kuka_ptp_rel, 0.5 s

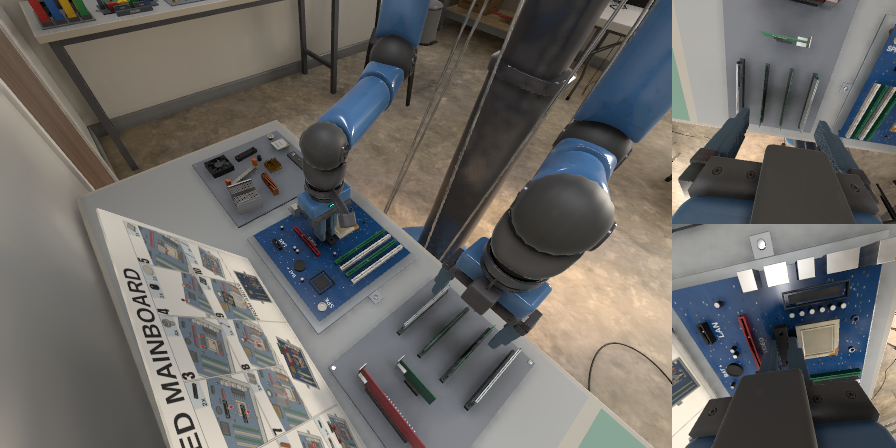R joints -25 6 88 0 -94 116, 438 -45 32, 0 0 -100, -100 0 0, 15. L joints 8 -3 116 0 -113 -8, 399 262 126, 0 0 -100, 0 -100 0, 94. Torso joints 786. Base. Camera 675 271 556, -40 -47 -78, -78 62 3

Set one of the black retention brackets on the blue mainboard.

R: PTP_REL {A1 -0.04, A2 -0.03, A3 0.06, A4 -0.04, A5 0.03, A6 -0.22}
R: GRIP(29.7)
L: PTP_REL {A1 0.01, A2 -0.04, A3 0.07, A4 0.00, A5 -0.01, A6 -0.01}
